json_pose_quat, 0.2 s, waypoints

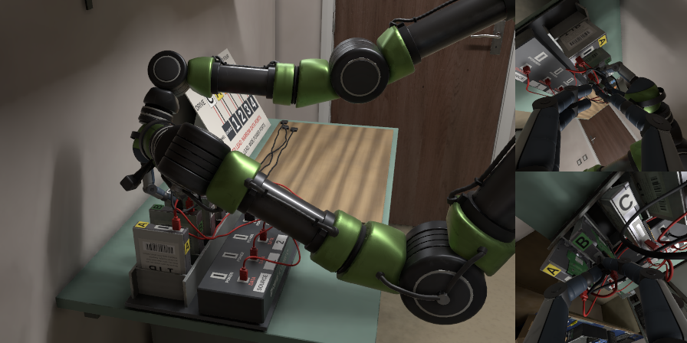R 725 -19 187, -25 3 -97, -57 -82 12, 18, tips 0 -5 143, 12 10 142, -12 51 147. L 683 69 282, 27 -66 -70, 75 -31 59, 27, tips 0 22 146, 12 -21 147, -12 -21 146. Base. Camera 310 856 690, 25 -87 -43, -96 -27 -2
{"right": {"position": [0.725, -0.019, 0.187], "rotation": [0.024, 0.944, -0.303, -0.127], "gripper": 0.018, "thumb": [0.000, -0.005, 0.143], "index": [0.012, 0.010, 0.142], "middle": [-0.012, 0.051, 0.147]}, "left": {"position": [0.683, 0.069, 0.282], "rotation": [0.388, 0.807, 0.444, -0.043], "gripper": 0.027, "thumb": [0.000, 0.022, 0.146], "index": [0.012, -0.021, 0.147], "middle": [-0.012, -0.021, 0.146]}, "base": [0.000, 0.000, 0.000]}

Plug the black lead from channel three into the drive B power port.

{"right": {"position": [0.727, -0.019, 0.185], "rotation": [0.023, 0.944, -0.303, -0.127], "gripper": 0.004, "thumb": [0.000, 0.007, 0.137], "index": [0.011, -0.012, 0.130]}, "left": {"position": [0.684, 0.069, 0.282], "thumb": [0.000, 0.023, 0.145], "index": [0.012, -0.022, 0.147]}}
